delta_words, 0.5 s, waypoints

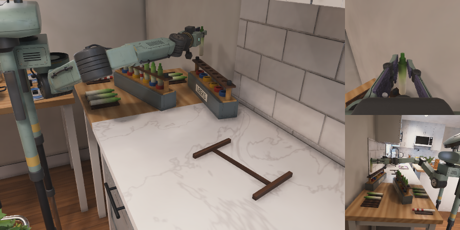R 128 242 1335, 46 -3 89, 89 0 -46, 21. Base. Camera 512, 0 44 90, 100 -1 0

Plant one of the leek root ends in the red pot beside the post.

R right 1 down 20 near 6 tipnear 2 ccw 9 tipleft 1 close 2 B500500500
